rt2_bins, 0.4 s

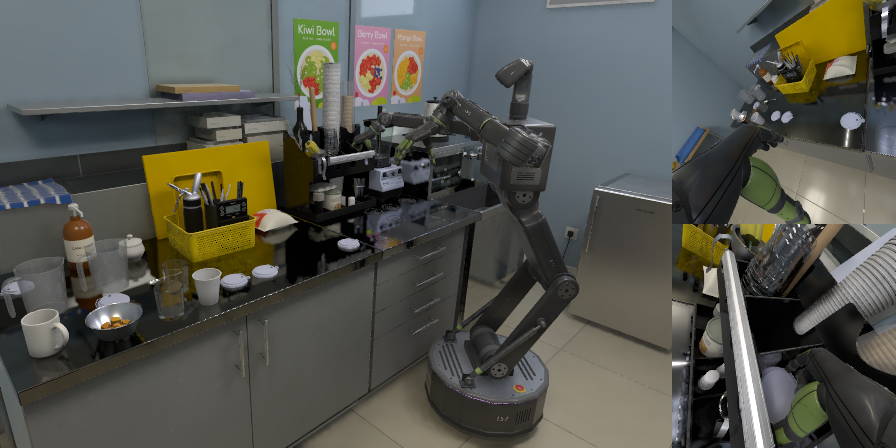R 581 -554 250, 7 -10 -99, 100 2 7, 57, tips 15 -3 124, 15 95 126, 6 44 66, -10 42 59, -22 41 53. L 427 226 390, 0 0 -100, -100 0 0, 96, tips 15 12 123, 21 -106 124, 4 -106 125, -13 -107 122, -28 -104 102. Base. Camera 680 1757 707, 0 -94 -33, -100 -1 2

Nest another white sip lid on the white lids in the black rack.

0 128 128 128 128 128 128 84 128 120 127 128 136 127 128 128 129 128 128 129 128 128 128 128 128 128 128 128 128 0 128 128 128 128 128 128 128 128 128 128 128 128 128 128 128 128 128 128
